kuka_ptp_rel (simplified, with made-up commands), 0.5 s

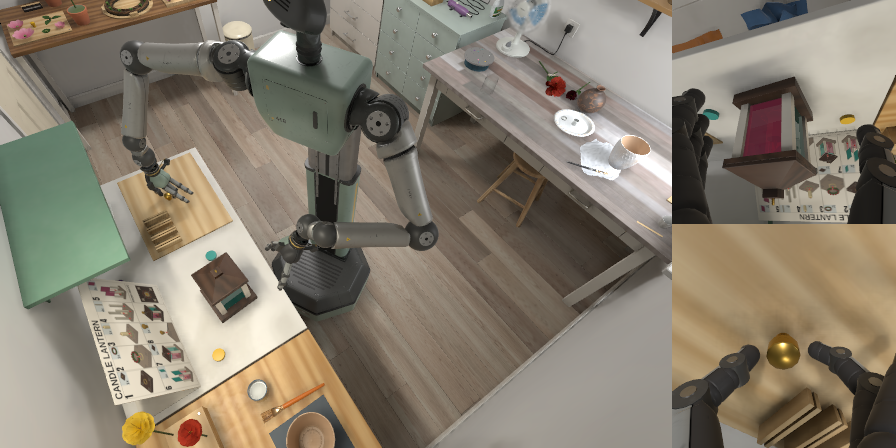R joints 68 82 -127 87 -31 0 -9, 281 -588 840, 0 1 -100, -27 96 1, 42, tips 0 -31 145, 23 101 131, 0 29 147, -23 103 129. L joints 24 41 -57 124 -55 -52 -14, 403 46 969, 35 -36 -86, 76 65 4, 126, tips 0 76 145, 23 -74 147, 0 -74 147, -23 -74 147. Torso joints 922. Base. Camera 819 434 2105, -49 -21 -84, -44 90 3

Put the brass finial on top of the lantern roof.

R: PTP_REL {A1 0.08, A2 0.25, A3 0.05, A4 0.26, A5 -0.12, A6 -0.12, A7 -0.09}
R: GRIP(32.1)
R: SET_thumb({thumb_x 0.0, thumb_y 5.9, thumb_z -0.1})
R: SET_middle({middle_x 0.0, middle_y -4.9, middle_z -0.1})
